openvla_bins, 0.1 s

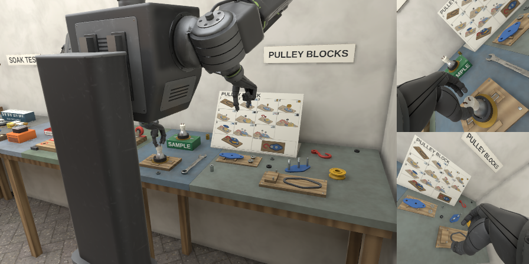R 153 -89 978, 5 95 32, 79 -23 57, 25, tips 12 14 104, 13 65 105, 5 37 62, -8 34 55, -18 32 50. L -176 50 1270, 5 95 32, -47 30 -83, 30, tips 12 -18 104, 20 -61 105, 6 -61 105, -8 -34 56, -18 -33 50. Base. Camera 543, -5 -95 -32

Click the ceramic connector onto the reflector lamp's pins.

128 128 128 128 128 128 79 128 128 128 128 128 128 128 128 128 128 128 128 128 128 128 127 129 128 128 128 128 76 128 124 128 128 132 128 128 132 128 128 128 128 128 128 128 128 128 128
